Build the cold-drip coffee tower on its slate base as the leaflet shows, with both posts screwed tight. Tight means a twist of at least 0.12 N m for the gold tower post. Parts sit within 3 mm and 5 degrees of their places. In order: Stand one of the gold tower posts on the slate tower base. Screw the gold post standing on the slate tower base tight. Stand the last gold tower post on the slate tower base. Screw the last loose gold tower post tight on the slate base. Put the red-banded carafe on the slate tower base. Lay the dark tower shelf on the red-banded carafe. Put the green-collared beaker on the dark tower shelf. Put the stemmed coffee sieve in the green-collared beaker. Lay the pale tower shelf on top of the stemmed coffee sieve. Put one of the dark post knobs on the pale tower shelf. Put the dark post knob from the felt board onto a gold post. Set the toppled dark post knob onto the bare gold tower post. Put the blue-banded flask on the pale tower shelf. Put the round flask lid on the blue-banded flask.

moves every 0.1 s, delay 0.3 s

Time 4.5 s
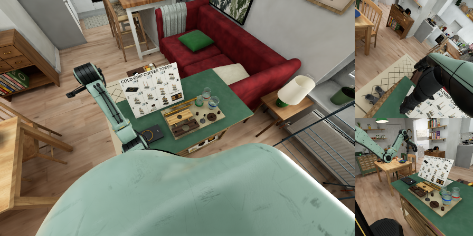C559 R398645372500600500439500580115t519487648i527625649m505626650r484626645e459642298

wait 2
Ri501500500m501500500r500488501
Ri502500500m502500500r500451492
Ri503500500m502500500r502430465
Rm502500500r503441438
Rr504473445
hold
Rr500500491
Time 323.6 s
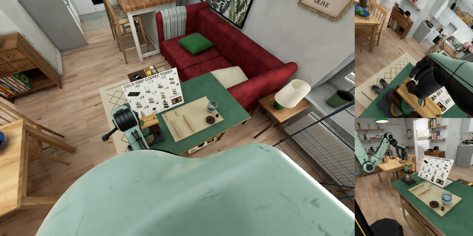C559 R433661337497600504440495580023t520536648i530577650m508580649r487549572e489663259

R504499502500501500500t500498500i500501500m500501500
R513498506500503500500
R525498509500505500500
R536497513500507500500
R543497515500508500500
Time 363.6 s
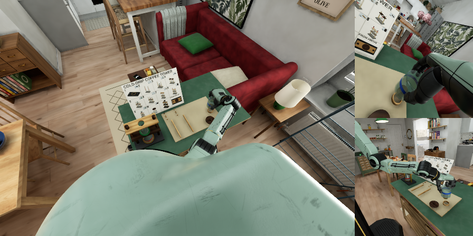C559 R566696407496597523485476596066t520513649i531597650m508598650r487551568e528647293

R461467486499492501500
R461468486500492501500
R459470485500492501500
R459471485499492501500
R458471484499492501500
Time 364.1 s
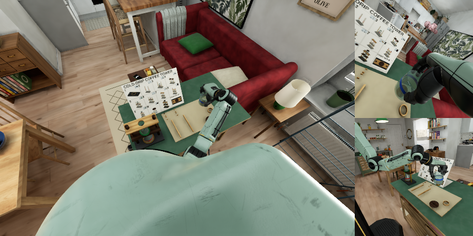C559 R546677399494597523473476593066t520513649i531597650m508598650r487552567e519652287

R458472484500492501500
R458474483499492501500
R458474483499492501500
R457474483500492501500
R457475483500492501500
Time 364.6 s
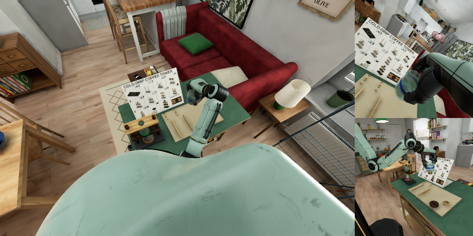C559 R522662390491597522460476588066t520513649i531597650m508598650r487552567e513655284

R456476482499492501500
R456478481499492501500
R456479480500492500500
R455481479500492500500
R455483477499491501500
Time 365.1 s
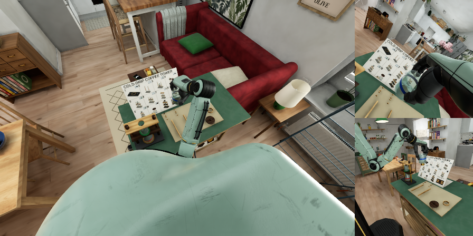C559 R499648380488597520448477582066t520513649i531597650m508598650r487552567e507656284

R455485476499491501500t502516499i499492500
R455489474500491501500
R456493472500491501500
R458499471499491501500
R461505469499491501500
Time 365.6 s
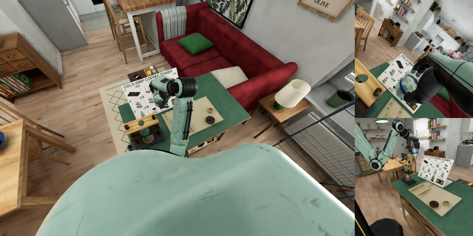C559 R474639367485597518436477573066t520513649i531597650m508598650r487552567e499657283

R468511471500492501500
R476515475500493501500
R485517482499495501500
R493517491
R498513497500499500500
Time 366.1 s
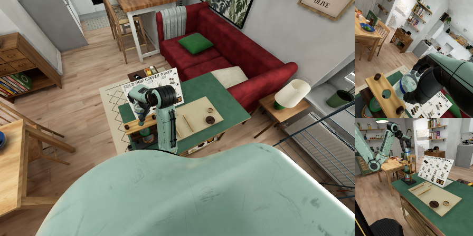C559 R454642351483597516426477563066t520512649i531597650m508597650r487552567e494661272

R500506499500499500500
hold
R500499500t500517498
hold
hold
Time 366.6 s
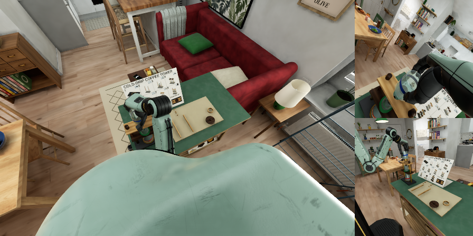C559 R451648347482597514423477560066t520512649i531597650m508597650r487552567e494662266

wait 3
R500500499
R500502499
R499504499
R499505499
R500504499
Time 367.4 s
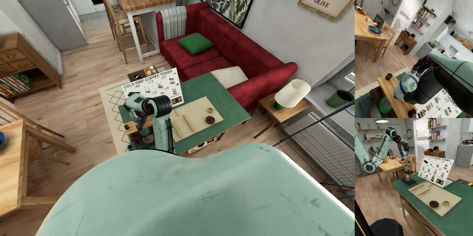C559 R451648347482597514423477560066t520513649i531597650m508597650r487552567e494662265

R500504499
R500504499
R500505500
R500505500
R500504499
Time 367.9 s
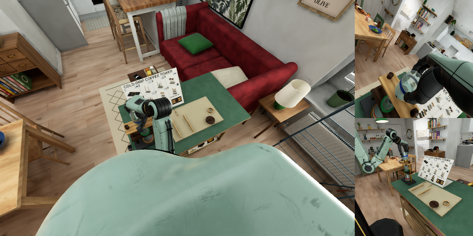C559 R450651346482597514423477560066t520513649i531597650m508597650r487552567e494662263

R500504499
R500505500
R500505500
R500505500
R500504500
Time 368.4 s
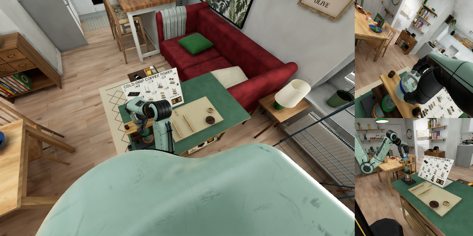C559 R450654346482597514423477560066t520513649i531597650m508597650r487552567e494663260

R500504500
R500504500
R500504500
R500503499
hold
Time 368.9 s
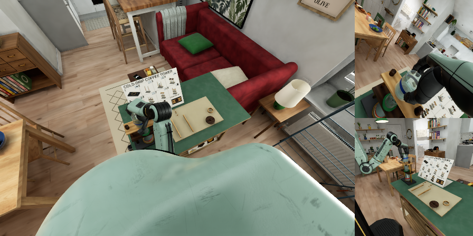C559 R450657346482597514423477560066t520513649i531597650m508597650r487552567e495663258

hold
R501499500
hold
R501499500
hold
